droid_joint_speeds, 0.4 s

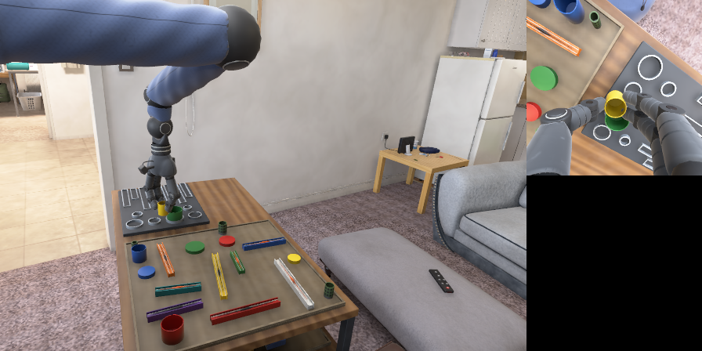R joints 93 31 -114 103 -68 -2 78, 719 -135 99, -2 0 -100, 11 99 0, 25, tips 0 -25 177, 15 23 178, -15 22 178. Torso joints 796. Base. Camera -41 -923 616, 82 45 -35, 49 -87 5

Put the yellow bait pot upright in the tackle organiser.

[-0.09, -0.15, 0.02, -0.08, 0.02, -0.05, 0.07, 0.94, 0.000, 0.000, 0.000, 0.000, 0.000, 0.000, 0.000, 0.000, 0.000, 0.001, 0.000, 0.000, 0.000]
